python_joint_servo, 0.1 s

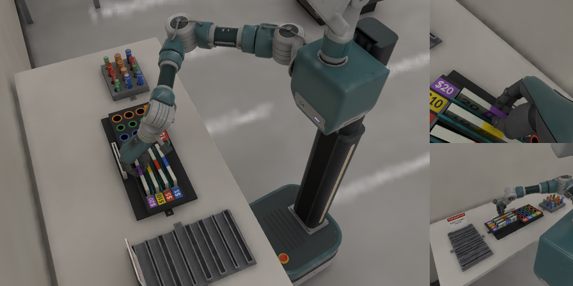R joints 81 50 -91 103 -128 69 -111, 590 -169 74, -7 2 -100, 99 -13 -7, 6, tips 15 36 124, 24 57 126, 6 57 125, -11 43 56, -22 42 51. Torso joints 703. Base. Camera 784 588 1179, -32 -52 -79, -86 51 1
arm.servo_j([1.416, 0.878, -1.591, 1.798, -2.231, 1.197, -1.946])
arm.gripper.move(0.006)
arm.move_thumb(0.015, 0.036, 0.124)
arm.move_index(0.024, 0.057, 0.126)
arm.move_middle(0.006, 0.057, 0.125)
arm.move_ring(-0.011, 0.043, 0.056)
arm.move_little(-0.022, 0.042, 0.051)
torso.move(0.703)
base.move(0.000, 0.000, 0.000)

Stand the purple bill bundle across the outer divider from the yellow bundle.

arm.servo_j([1.415, 0.878, -1.591, 1.795, -2.230, 1.195, -1.948])
arm.gripper.move(0.000)
arm.move_thumb(0.015, 0.039, 0.123)
arm.move_index(0.023, 0.055, 0.125)
arm.move_middle(0.006, 0.055, 0.124)
arm.move_ring(-0.011, 0.044, 0.055)
arm.move_little(-0.021, 0.041, 0.051)
